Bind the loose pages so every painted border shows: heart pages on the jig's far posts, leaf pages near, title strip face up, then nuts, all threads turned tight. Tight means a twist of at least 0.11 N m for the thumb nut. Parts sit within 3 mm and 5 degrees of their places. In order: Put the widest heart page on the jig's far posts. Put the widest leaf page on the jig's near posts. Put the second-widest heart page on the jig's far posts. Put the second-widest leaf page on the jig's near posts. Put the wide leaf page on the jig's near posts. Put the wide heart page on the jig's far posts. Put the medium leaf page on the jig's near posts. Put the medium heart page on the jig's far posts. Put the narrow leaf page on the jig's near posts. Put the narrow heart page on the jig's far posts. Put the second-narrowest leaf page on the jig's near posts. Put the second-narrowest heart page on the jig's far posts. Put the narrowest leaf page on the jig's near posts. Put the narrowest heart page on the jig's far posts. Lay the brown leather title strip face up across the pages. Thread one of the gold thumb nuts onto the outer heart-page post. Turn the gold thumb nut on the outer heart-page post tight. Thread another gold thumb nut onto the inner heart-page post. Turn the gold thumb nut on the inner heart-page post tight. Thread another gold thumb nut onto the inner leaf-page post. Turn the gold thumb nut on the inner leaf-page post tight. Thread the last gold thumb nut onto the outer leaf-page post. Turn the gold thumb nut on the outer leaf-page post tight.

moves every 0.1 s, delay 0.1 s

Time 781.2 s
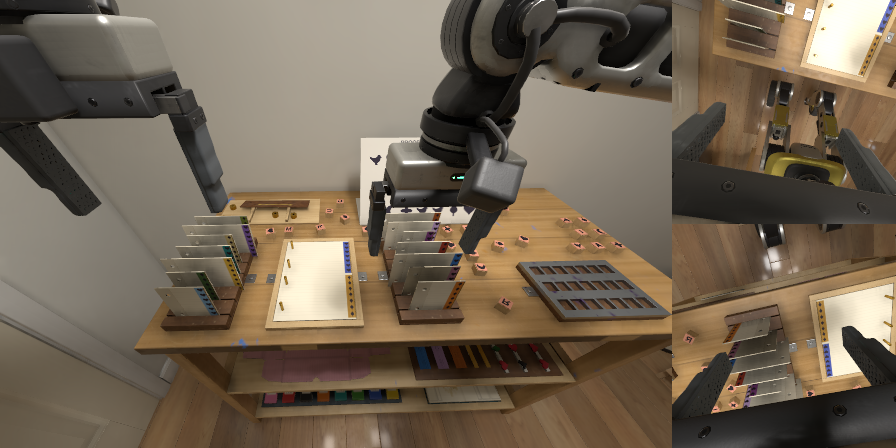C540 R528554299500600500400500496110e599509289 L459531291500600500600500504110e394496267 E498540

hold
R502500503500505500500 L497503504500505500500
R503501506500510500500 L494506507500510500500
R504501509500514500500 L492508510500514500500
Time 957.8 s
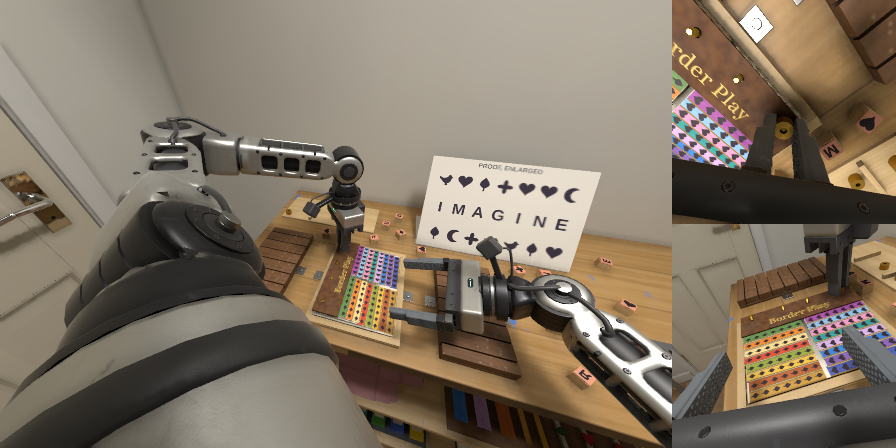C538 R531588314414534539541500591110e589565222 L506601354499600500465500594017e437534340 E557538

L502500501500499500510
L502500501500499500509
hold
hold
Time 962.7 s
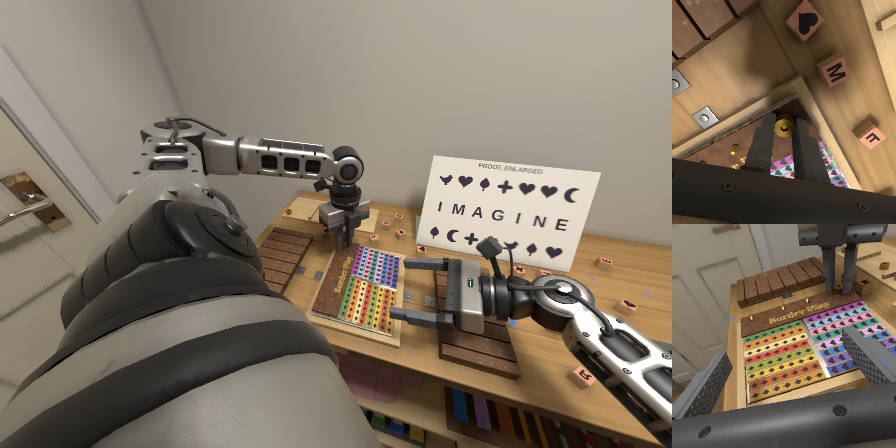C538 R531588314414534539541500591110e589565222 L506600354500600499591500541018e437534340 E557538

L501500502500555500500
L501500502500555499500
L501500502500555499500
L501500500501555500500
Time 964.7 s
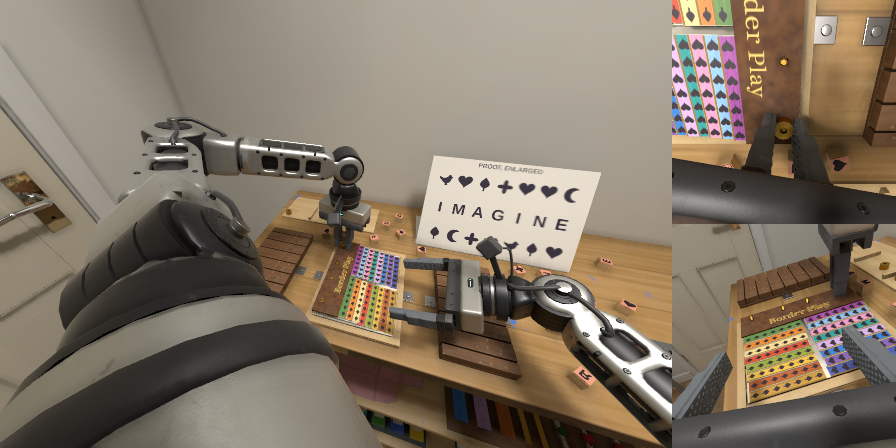C538 R531588314414534539541500591110e589565222 L506601354499600499418500558017e437534340 E557538

L502500502501542499500
L502500501500520499500
hold
hold
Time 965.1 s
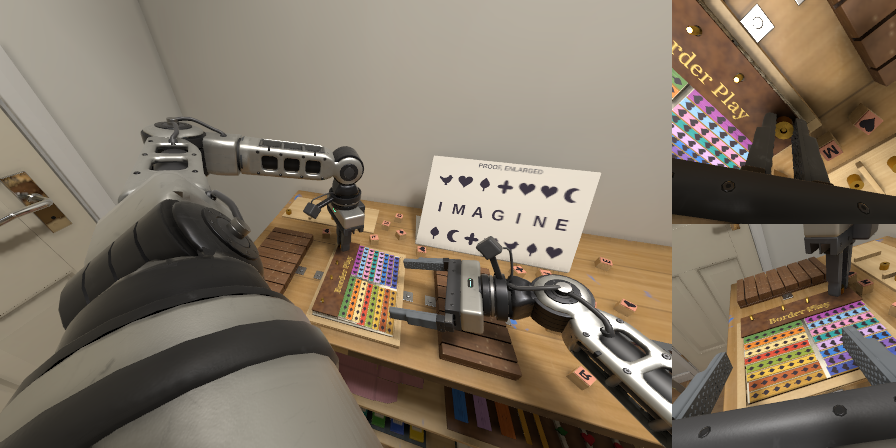C538 R531588314414534539541500591110e589565222 L506601354499600500464500593017e437534340 E557538

L502500501500500499510
L502500501500500499509
hold
L500501500500499500500
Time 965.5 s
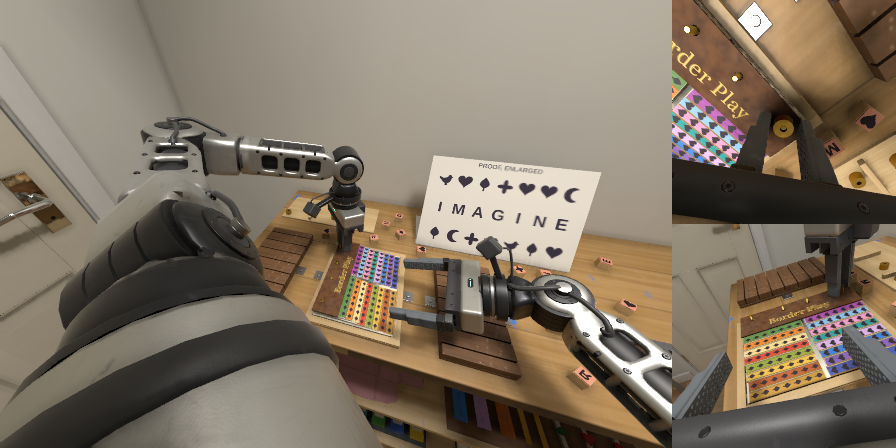C538 R531588314414534539541500591110e588565222 L506601354500600500465500594026e437534340 E557538

L500500500500495500500
L500500500500477500500
L500500500500456500500
L500500500500447500500
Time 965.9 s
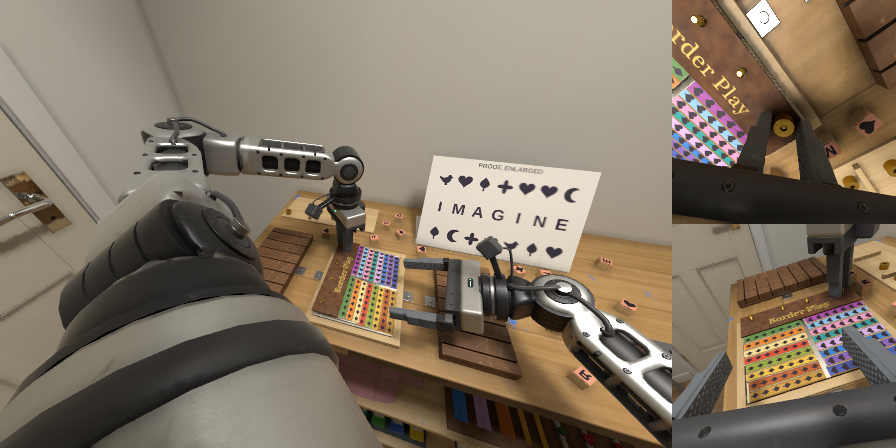C538 R531588314414534539541500591110e588565222 L506601354500600500451500587026e437534340 E557538

L500500500500445500500
L500500500500445500500
L500500500500445501500
L500500500500445501500
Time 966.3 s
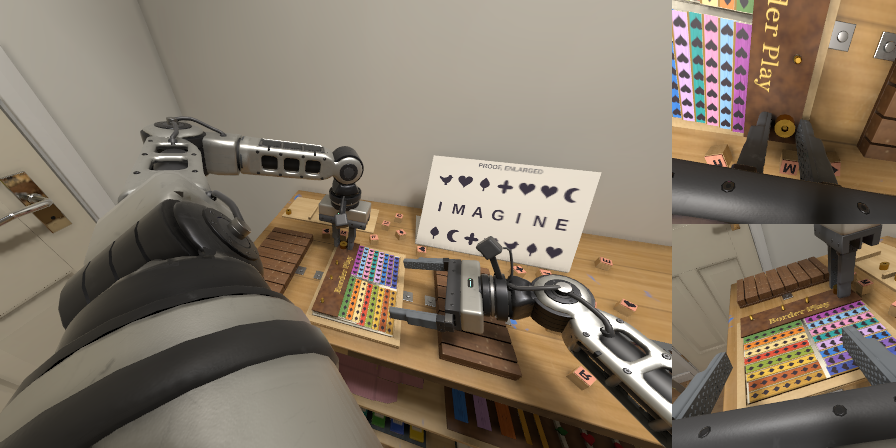C538 R531588314414534539541500591110e588565222 L506601354500600500403500524026e437534340 E557538

L500500500500445500500
L500500500500445500500
L500500500500445500500
L500500500500446500500
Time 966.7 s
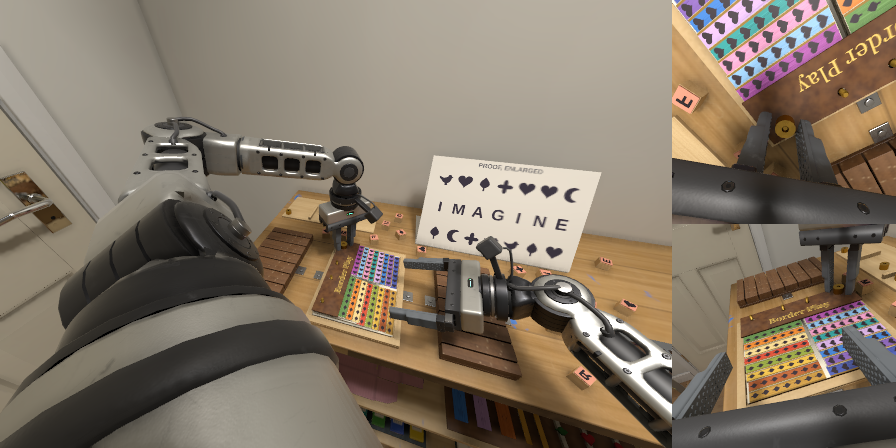C538 R531588314414534539541500591110e589565222 L506601354500600500417500444026e437534340 E557538

L500500500500446500500
L500500500500445500500
L500500500500445500500
L500500500500445500500
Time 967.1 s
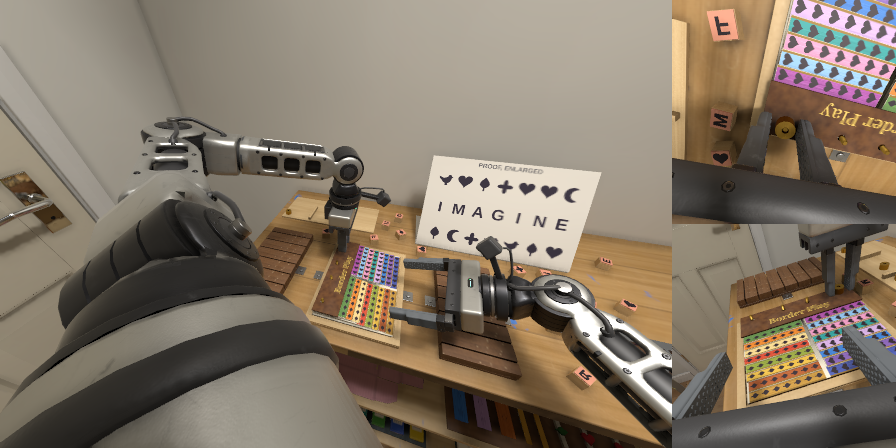C538 R531588314414534539541500591110e588565222 L506601354500600500486500401026e437534340 E557538

L500500500500445500500
L500500500500445500500
L500500500500445500500
L500500499500445500500
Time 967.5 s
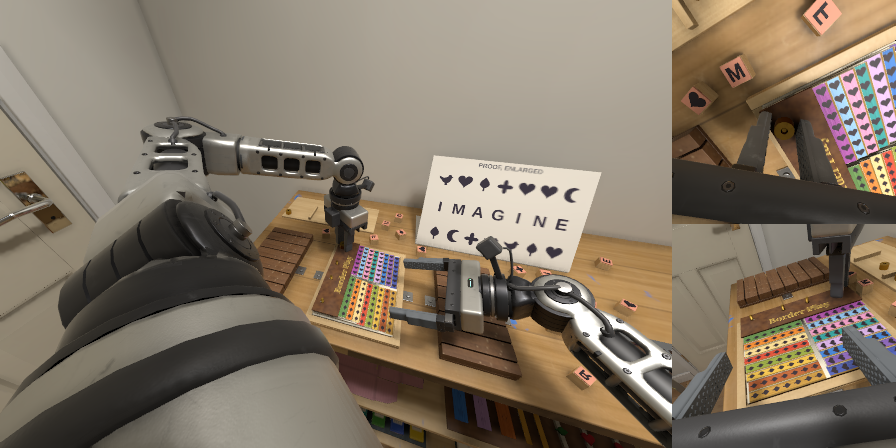C538 R531588314414534539541500591110e588565222 L506601354500600500564500423026e437534340 E557538

L500500500500445500500
L500500500500445500500
L500500500500445500500
L500500500500445500500
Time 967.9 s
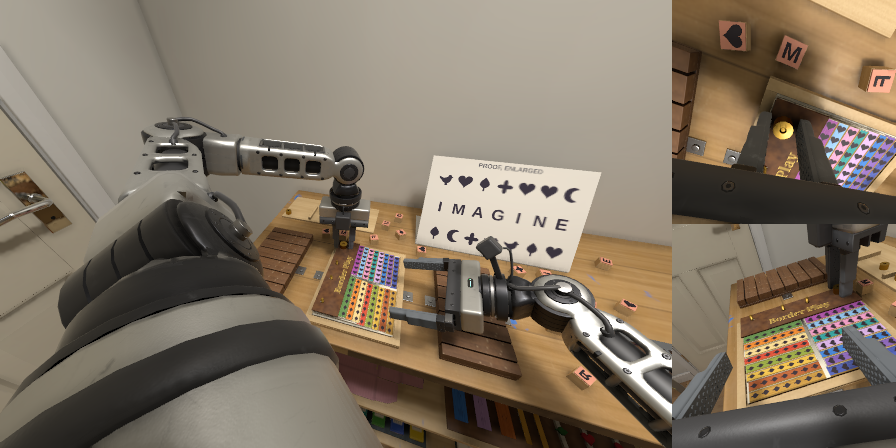C538 R531588314414534539541500591110e588565222 L506601354500600500600500496026e437534340 E557538

L500500500500445500500
L500500500500445500500
L500500500500446499500
L500500500500446499500
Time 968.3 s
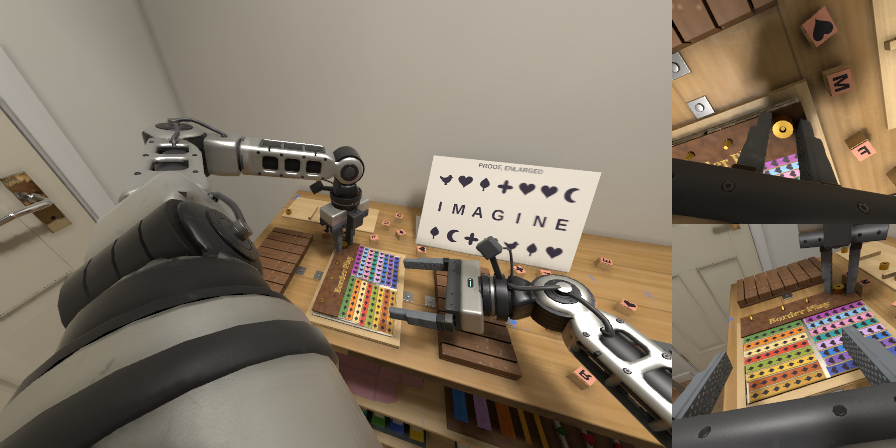C538 R531588314414534539541500591110e588565222 L506601354500600500570500572026e437534340 E557538

L500500500500449500500
L500500500500468500500
L500500500500489500500
hold
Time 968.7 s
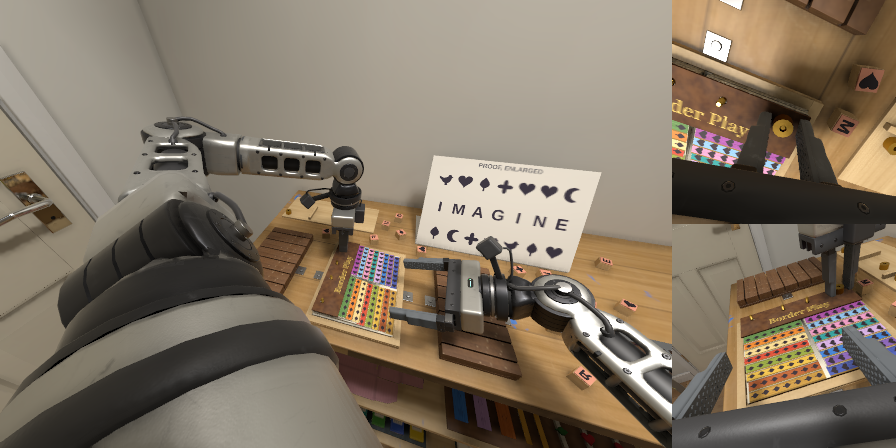C538 R531588314414534539541500591110e588565222 L506601354500600500509500600026e436534340 E557538

hold
L500500500500500500482
hold
hold
